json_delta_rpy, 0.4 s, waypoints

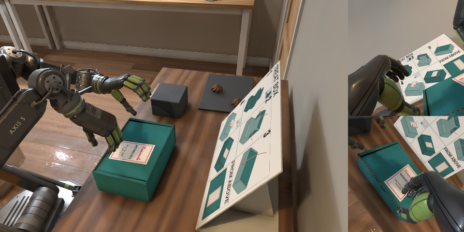R 504 -145 130, -16 2 -99, 97 17 -15, 29, tips 15 26 125, 21 70 126, 3 70 126, -12 66 122, -27 69 110. L 576 23 143, 77 -32 -56, -55 11 -83, 67, tips 12 6 123, 21 -76 126, 4 -76 126, -13 -76 122, -28 -78 110. Base. Camera 770 -662 636, -10 78 -62, 99 9 -5

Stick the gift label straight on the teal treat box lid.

{"right": {"position": {"x": -58.4, "y": -52.6, "z": 55.6}, "rotation": {"roll": 0.0, "pitch": 0.1, "yaw": 0.1}, "grip": 1.00, "thumb": {"thumb_x": -0.1, "thumb_y": -37.2, "thumb_z": -1.5}, "index": {"index_x": -0.2, "index_y": 33.0, "index_z": -1.1}, "middle": {"middle_x": 0.3, "middle_y": 36.2, "middle_z": -1.0}, "ring": {"ring_x": -0.1, "ring_y": 37.1, "ring_z": -0.3}, "little": {"little_x": -1.7, "little_y": 34.4, "little_z": -6.8}}, "left": {"position": {"x": -31.5, "y": 70.1, "z": 54.7}, "rotation": {"roll": 3.6, "pitch": 15.8, "yaw": 0.4}, "grip": 1.00, "thumb": {"thumb_x": 2.6, "thumb_y": 6.3, "thumb_z": -0.7}, "index": {"index_x": 0.0, "index_y": -28.6, "index_z": -1.5}, "middle": {"middle_x": 0.0, "middle_y": -31.2, "middle_z": -0.9}, "ring": {"ring_x": 0.6, "ring_y": -29.8, "ring_z": 0.3}, "little": {"little_x": 0.5, "little_y": -23.8, "little_z": -5.8}}, "base": {"forward": 0.1, "left": -0.1, "turn_left": 0.0}}
